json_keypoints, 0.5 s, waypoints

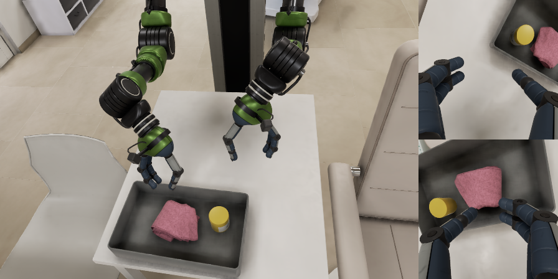R 757 -100 131, 36 6 -93, -22 -97 -14, 30, tips 0 -24 145, 12 23 146, -12 23 146. L 676 115 171, 31 -1 -95, 35 -93 12, 69, tips 0 44 145, 12 -42 146, -12 -43 147. Base. Camera 1142 146 765, -63 -18 -75, -15 98 -11
{"right": {"points": [714.1, -107.1, 243.2, 762.7, -76.1, 135.0, 751.8, -124.7, 127.8], "thumb": [0.0, -24.2, 145.3], "index": [11.5, 23.1, 146.4], "middle": [-11.5, 23.2, 146.3]}, "left": {"points": [639.0, 115.5, 284.7, 691.6, 73.4, 175.8, 660.4, 156.3, 165.2], "thumb": [0.0, 43.8, 145.3], "index": [11.5, -42.3, 146.5], "middle": [-11.5, -42.6, 146.9]}, "base": [0.0, 0.0, 0.000]}

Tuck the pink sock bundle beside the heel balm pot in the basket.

{"right": {"points": [673.8, -169.2, 269.4, 722.0, -138.6, 160.8, 710.9, -188.2, 154.0], "thumb": [0.0, -24.5, 145.2], "index": [11.5, 23.9, 146.6], "middle": [-11.5, 24.2, 146.2]}, "left": {"points": [638.1, 115.2, 284.9, 691.1, 73.6, 175.9, 659.7, 157.0, 165.7], "thumb": [0.0, 44.5, 145.3], "index": [11.5, -42.4, 146.4], "middle": [-11.5, -43.0, 146.9]}, "base": [-0.3, -0.3, 0.000]}
